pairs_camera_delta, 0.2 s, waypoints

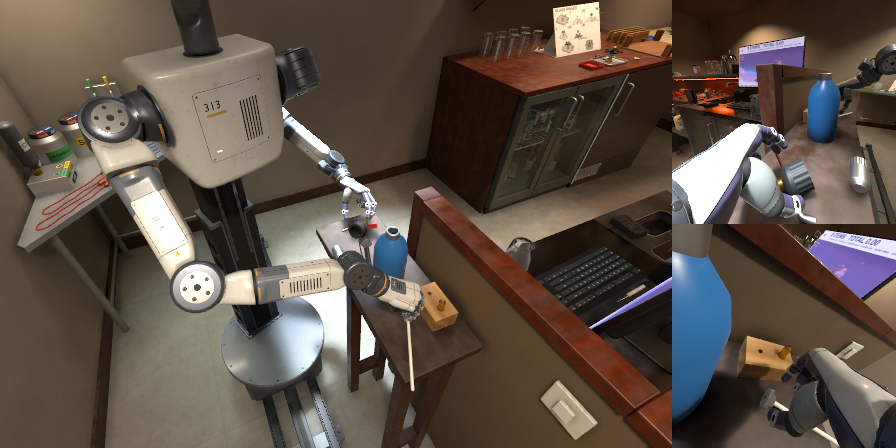R 183 217 886, 21 69 70, 97 -8 -21, 26, tips 15 18 124, 15 76 125, 6 44 74, -10 40 66, -21 39 59. L 73 -28 1162, 2 100 -3, -87 3 50, 70, tips 15 -5 124, 24 -89 125, 6 -89 125, -10 -40 67, -21 -39 60. Base. Camera 820, -3 -75 -66

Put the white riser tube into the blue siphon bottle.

R: position x=+4 y=+13 z=+15 grip=+1 thumb thumb_x=+0 thumb_y=-1 thumb_z=+0 index index_x=+0 index_y=+0 index_z=+0 middle middle_x=+0 middle_y=+0 middle_z=+0 ring ring_x=+0 ring_y=+0 ring_z=+0 little little_x=+0 little_y=+0 little_z=+0 | L: position x=+0 y=+0 z=+0 grip=+1 thumb thumb_x=+0 thumb_y=+0 thumb_z=+0 index index_x=-1 index_y=+0 index_z=+0 middle middle_x=+0 middle_y=+0 middle_z=+0 ring ring_x=+0 ring_y=+0 ring_z=+0 little little_x=+0 little_y=+0 little_z=+0 | base forward=+0 left=+0 turn_left=+0.0
